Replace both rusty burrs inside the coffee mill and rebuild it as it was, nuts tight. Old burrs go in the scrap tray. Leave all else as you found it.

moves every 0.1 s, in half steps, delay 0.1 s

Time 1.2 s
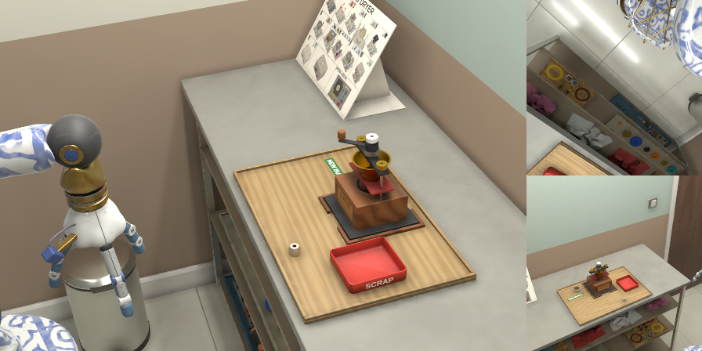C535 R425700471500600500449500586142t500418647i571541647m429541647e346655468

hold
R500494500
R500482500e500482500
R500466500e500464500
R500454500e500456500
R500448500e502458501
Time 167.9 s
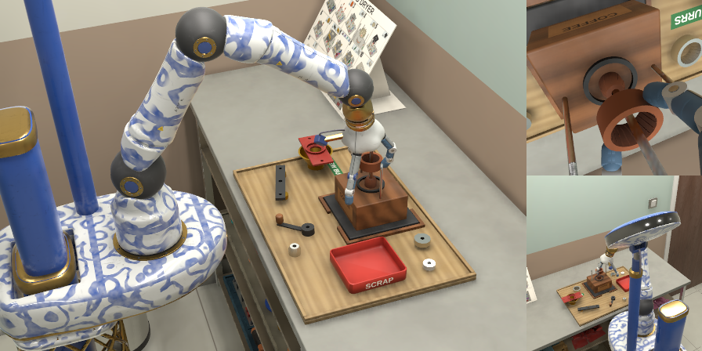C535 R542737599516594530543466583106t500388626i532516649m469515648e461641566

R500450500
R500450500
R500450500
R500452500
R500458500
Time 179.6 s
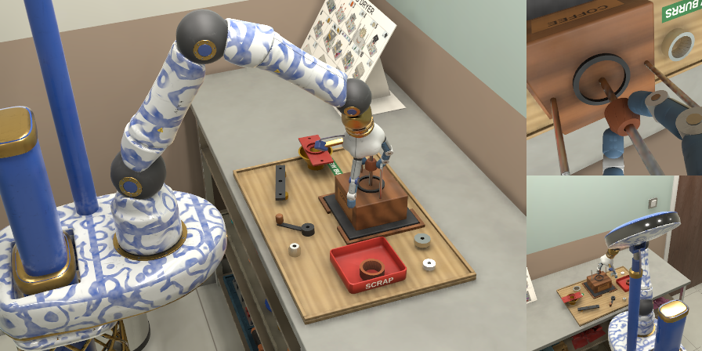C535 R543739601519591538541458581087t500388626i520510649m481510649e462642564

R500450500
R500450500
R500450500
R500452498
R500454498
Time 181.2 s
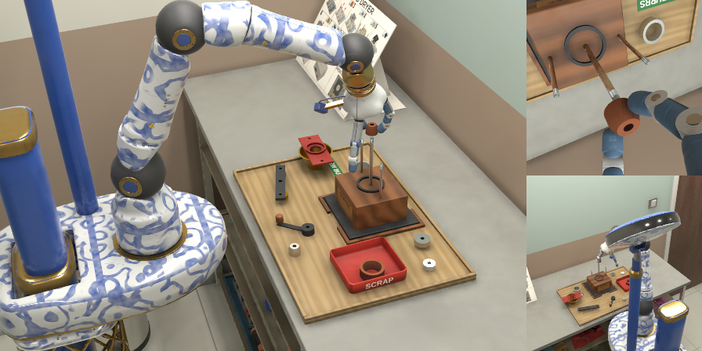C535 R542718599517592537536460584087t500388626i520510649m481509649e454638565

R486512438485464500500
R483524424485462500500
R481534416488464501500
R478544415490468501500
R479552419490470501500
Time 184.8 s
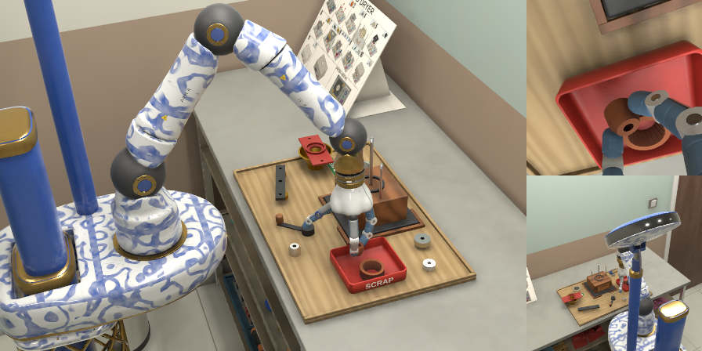C535 R530764561505599486575487435087t500388626i520510649m481509649e469648585

R497512505494584483500e498516558
R499518504496562484500
R499524504498540490500
R498526500499520496500
R500522500
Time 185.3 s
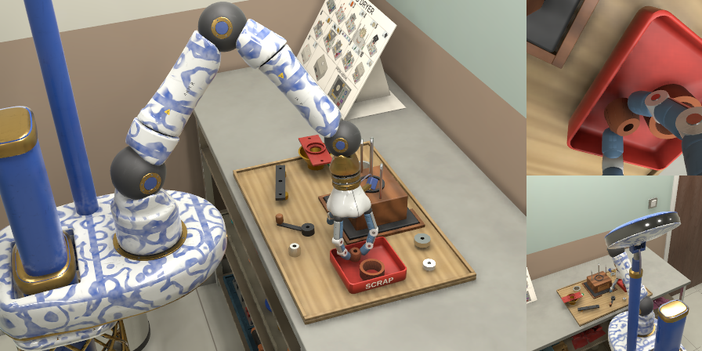C535 R530770562507598480531479407087t500388626i520510649m481509649e470653595

R500514500
R500508500
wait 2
Ri504503500m496503500
Rm496502499
hold
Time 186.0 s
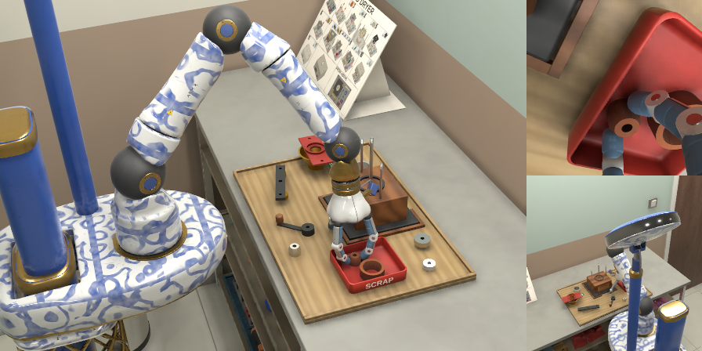C535 R530772562507598480531479407089t500388626i521511649m480510649e472654596

Ri503502499m496502499
Rm497503499
Ri502502499
Ri501501499m499502499
Ri500501499
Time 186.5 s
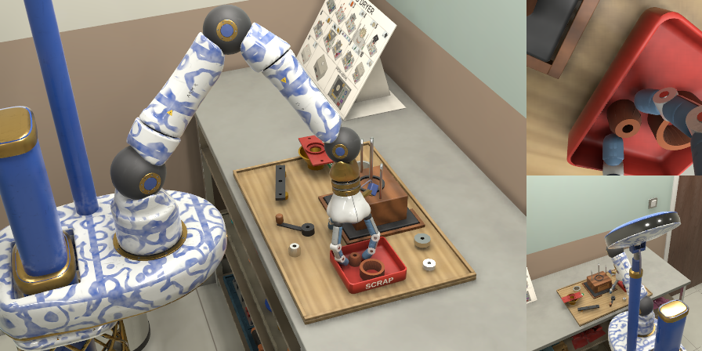C535 R530772562507598480531479407096t500388626i524514647m476514647e472654596

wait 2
R500492500
R500482500
R500468498500498500500
R498456499500490502500
R492456502500468508500
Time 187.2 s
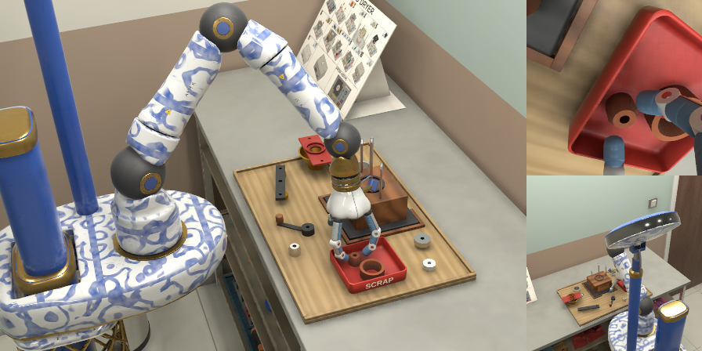C535 R530767562507598480533479408096t500388626i524514647m476514647e468650594

R486462503501444512500
R474476505502422516500
R458488505503408518500
R446494508503400520500
R439498512504398517500
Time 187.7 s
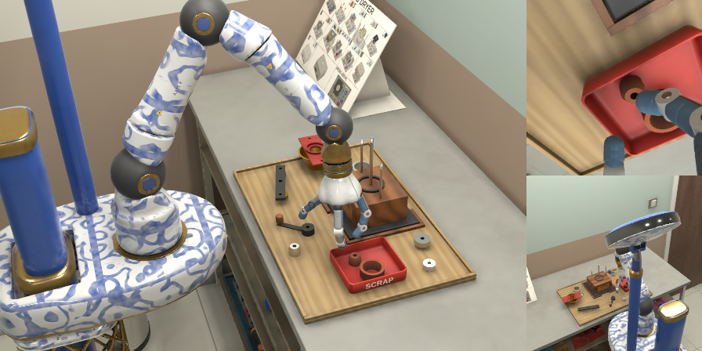C535 R522760564505599486585488449096t500388626i524514647m476514647e459642583

R435504512506400515500
R431506512506398515500
R435506512505398513500
R443508511507398511500
R456510507508404508500
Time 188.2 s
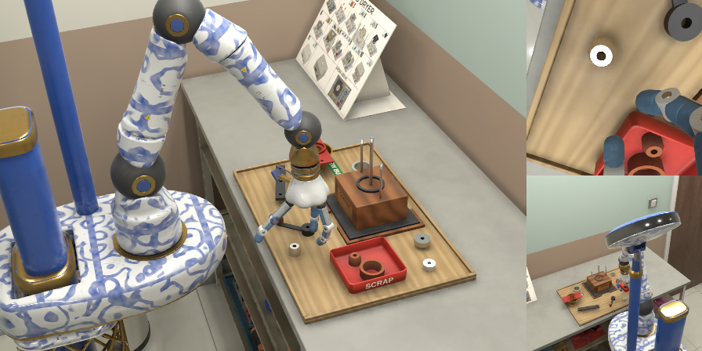C535 R504761567502600494591500542096t500388626i524514647m476514647e449637573

R468510504508412506500
R480506503505434505500
R490504502503458503500
R498502500502478501500
hold
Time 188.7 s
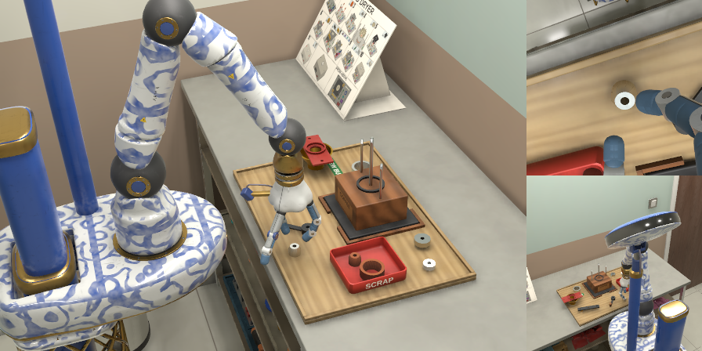C535 R498763568500600500548500588096t500388626i524514647m476514647e448636570

R500500500
hold
R500502500
R500510500
R498520500
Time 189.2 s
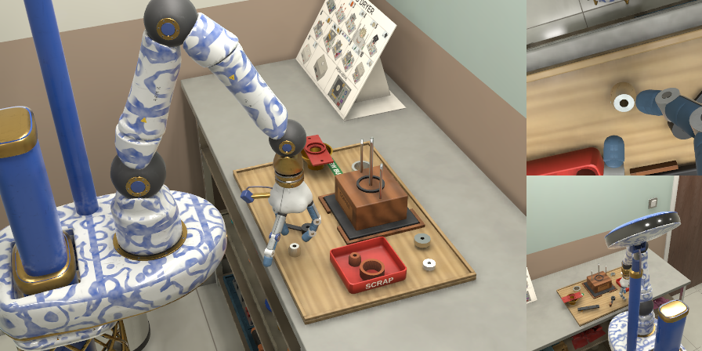C535 R498764568500600500547500588096t500388626i524514647m476514647e449636570

R498532500
R498540500
R500532500
R500518500
R498508500
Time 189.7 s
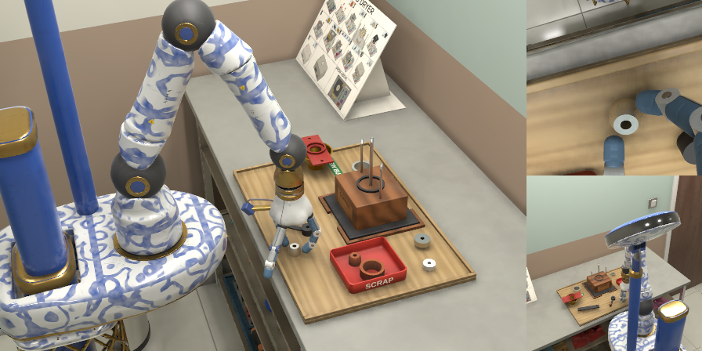C535 R498772568500600500547500588096t500388626i524514647m476514647e457639571

hold
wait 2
Ri496498501m504498501
hold
hold
Ri495497500m505497500
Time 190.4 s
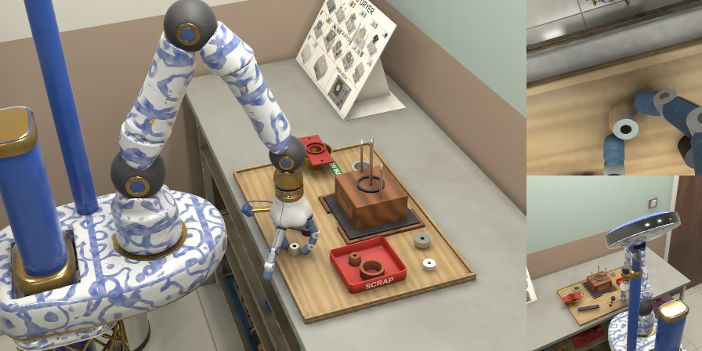C535 R497772568500600500547500588092t500388626i522513648m478513648e457639571

Ri495497499m505497499
Ri494496499m506497499
Ri493496498m506497499
Ri494498498
hold
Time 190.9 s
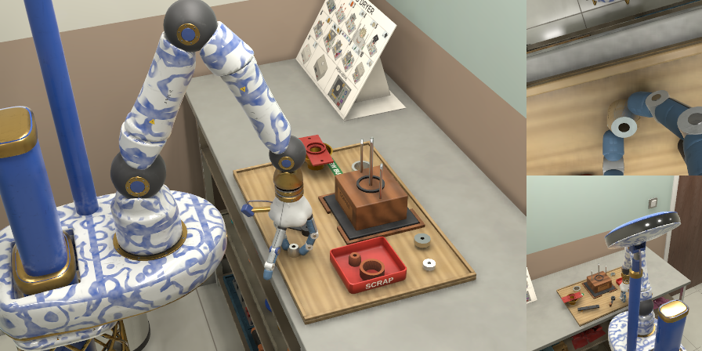C535 R497772569500600500547500588087t500388626i519509648m481510649e457639571

Ri494500498m506499498
hold
hold
R500498500
R502496500
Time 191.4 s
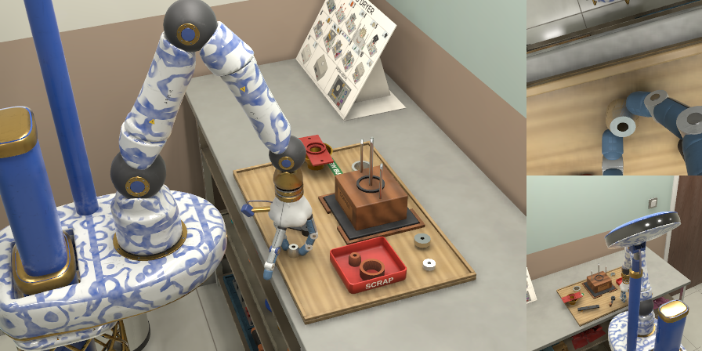C535 R497772568500600500547500588087t500388626i519509648m481509648e457639571

R502490500
R500484500
R498482500
R500484500
hold
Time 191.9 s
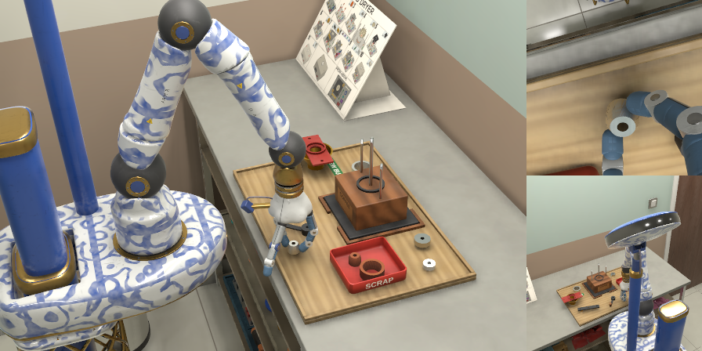C535 R497769568500600500547500588087t500388626i519509648m481509648e453638571

hold
hold
R503484503
R508464506
R518440514
